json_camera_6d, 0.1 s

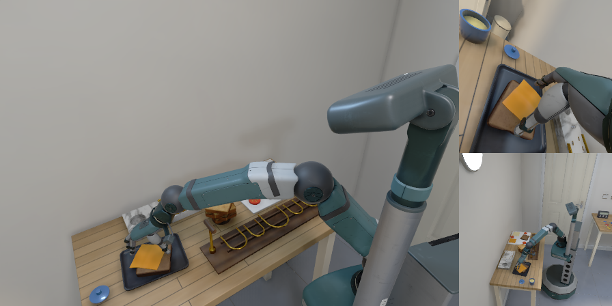R -250 304 856, 5 82 57, -100 1 7, 96, tips 15 -12 123, 21 101 126, 4 106 125. Camera 731, -4 -86 -50
{"arm": {"position": [-0.250, 0.304, 0.856], "rotation": [-0.054, 0.573, -0.818, -0.997, 0.010, 0.073], "gripper": 0.096, "thumb": [0.015, -0.012, 0.123], "index": [0.021, 0.101, 0.126], "middle": [0.004, 0.106, 0.125]}}

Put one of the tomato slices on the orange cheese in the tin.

{"arm": {"position": [-0.249, 0.302, 0.855], "rotation": [-0.054, 0.572, -0.818, -0.997, 0.010, 0.073], "gripper": 0.096, "thumb": [0.015, -0.012, 0.123], "index": [0.022, 0.105, 0.124], "middle": [0.004, 0.106, 0.125]}}
